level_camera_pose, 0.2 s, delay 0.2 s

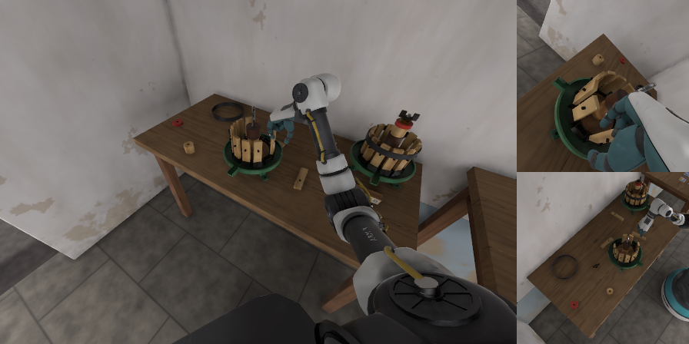R 84 414 562, 5 100 7, -87 1 49, 22, tips 15 21 124, 15 73 125, 7 43 74, -10 40 64, -22 40 58. Base. Head -26 43. Camera 632, 2 72 69, 100 -2 0
R521603390505600507413501549022t500500500i500500500m500500500r500500500l500500500 B500500500 E500500

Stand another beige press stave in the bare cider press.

R543625390499600501409499542022r500500501l501499502
